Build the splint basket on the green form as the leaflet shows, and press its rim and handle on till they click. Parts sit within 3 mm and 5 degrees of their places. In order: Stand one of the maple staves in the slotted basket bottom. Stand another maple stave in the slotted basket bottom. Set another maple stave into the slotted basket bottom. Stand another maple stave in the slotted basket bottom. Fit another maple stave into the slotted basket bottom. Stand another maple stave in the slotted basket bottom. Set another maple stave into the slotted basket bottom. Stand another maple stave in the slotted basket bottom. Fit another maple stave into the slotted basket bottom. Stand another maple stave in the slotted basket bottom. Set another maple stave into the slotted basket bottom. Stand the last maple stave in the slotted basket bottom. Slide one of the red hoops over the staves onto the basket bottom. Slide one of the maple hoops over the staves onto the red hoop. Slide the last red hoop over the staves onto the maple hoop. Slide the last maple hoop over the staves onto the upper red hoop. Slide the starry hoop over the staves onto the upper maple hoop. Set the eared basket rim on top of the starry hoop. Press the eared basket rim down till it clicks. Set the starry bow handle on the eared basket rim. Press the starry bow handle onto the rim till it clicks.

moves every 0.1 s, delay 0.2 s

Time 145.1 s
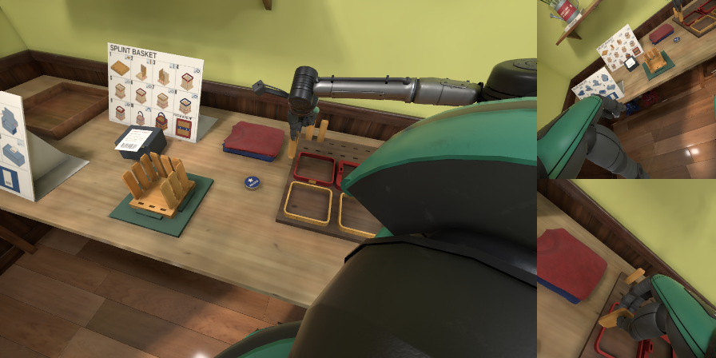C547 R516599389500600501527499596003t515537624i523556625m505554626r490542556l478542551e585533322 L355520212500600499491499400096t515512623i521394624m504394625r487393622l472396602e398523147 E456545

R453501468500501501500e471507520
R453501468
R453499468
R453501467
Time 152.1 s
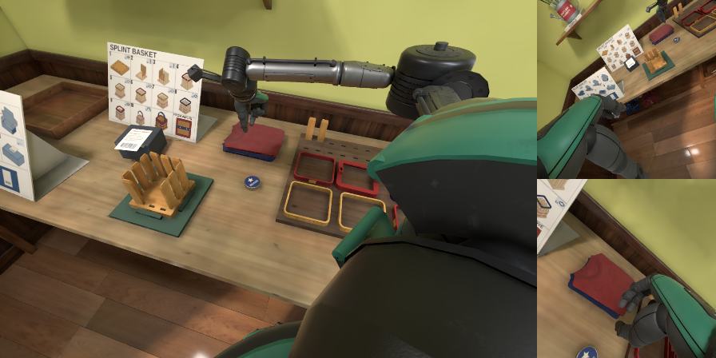C547 R486593392500600500523500597020t515529624i524564625m506564625r490540566l479539559e561535337 L355520212500600499491499400096t515512623i521394624m504394625r487393622l472396602e398523147 E456545

R551506529
R550506529
R550506529
R550506530501501500500
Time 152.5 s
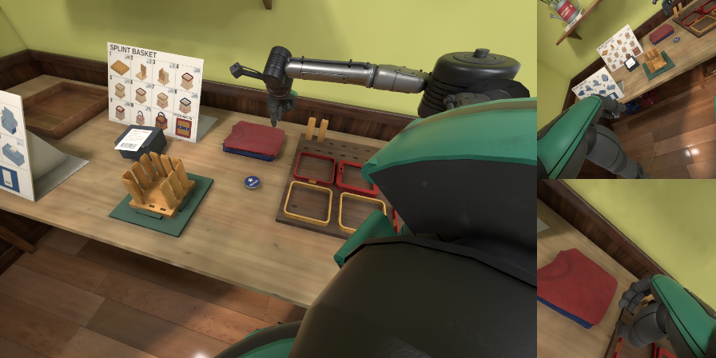C547 R507595404500600500524500597020t515529624i524564625m506564625r490540566l479539559e572535332 L355520212500600499491499400096t515512623i521394624m504394625r487393622l472396602e398523147 E456545

R550506529
R550506529500501500500
R550506529500501500500
R548508528
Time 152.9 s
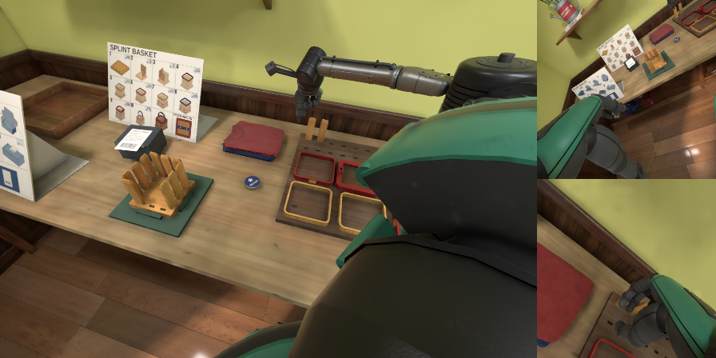C547 R528598417500600500525500597020t515529624i524564625m506564625r490540566l479539559e577535328 L355520212500600499491499400096t515512623i521394624m504394625r487393622l472396602e398523147 E456545

R543510525500501500500e496498504
R530516517e492501505
R516517511501501500500
R507515503
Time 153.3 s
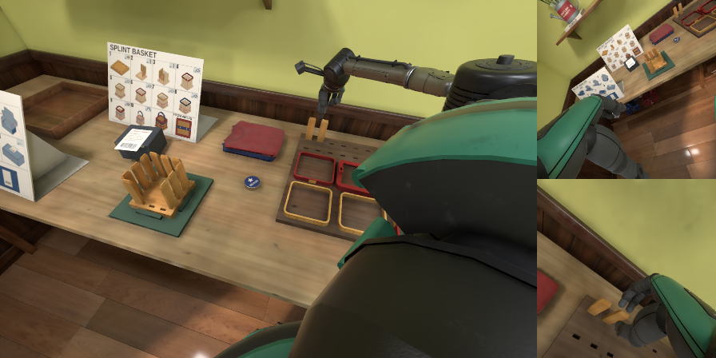C547 R548602428500600499526501596020t515529624i524564625m506564625r490540566l479539559e577535329 L355520212500600499491499400096t515512623i521394624m504394625r487393622l472396602e398523147 E456545

R501505501
hold
hold
hold
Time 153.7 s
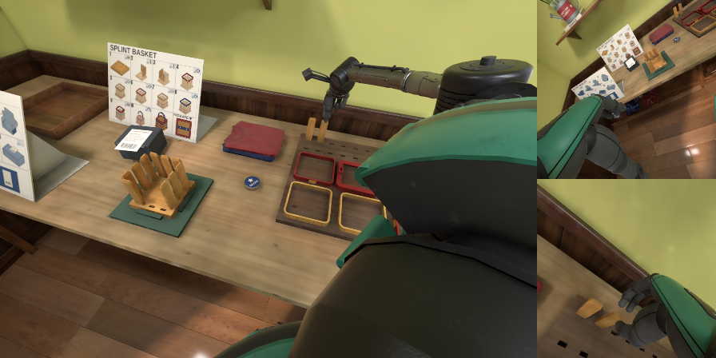C547 R552607431500600500527501596020t515529624i524564625m506564625r490540566l479539559e575537330 L355520212500600499491499400096t515512623i521394624m504394625r487393622l472396602e398524147 E456545

R500508500
R500515500500499500500
R500519499
R500517500
